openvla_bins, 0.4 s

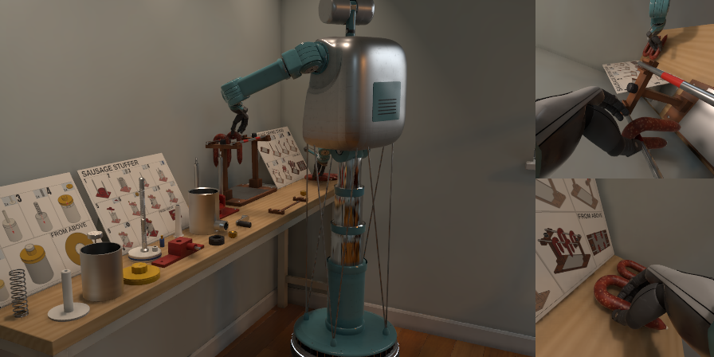R 246 -7 2789, -34 87 35, 45 -18 88, 20, tips 15 29 124, 21 64 125, 4 64 125. L -143 -221 2509, -29 88 37, -50 19 -85, 50, tips 14 -14 125, 21 -79 125, 4 -79 125. Base. Camera 1376, 0 -98 -20

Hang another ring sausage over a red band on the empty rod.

127 85 107 124 109 150 13 128 129 128 128 128 128 128 128 128 170 100 122 136 158 111 135 128 128 128 128 128 128 128 128 128 128 128 128
